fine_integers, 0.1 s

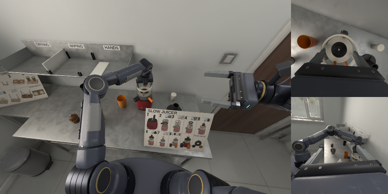R 342 -176 1347, 26 95 -16, 95 -23 19, 110. L 668 81 1032, 27 7 -96, 24 -97 0, 91. Base. Head 6 48. Camera 51 7 1597, 66 7 -75, 10 -99 0
34185,-17605,134745,-14559,-13521,-14344,11000,66768,8138,103175,-30562,-3746,-4306,9103,0,0,0,1047,8448

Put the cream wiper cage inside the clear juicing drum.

34177,-17618,134746,-14568,-13520,-14331,11000,66775,8190,101153,-30557,-3740,-4312,9873,10,-3,-2,1047,8448
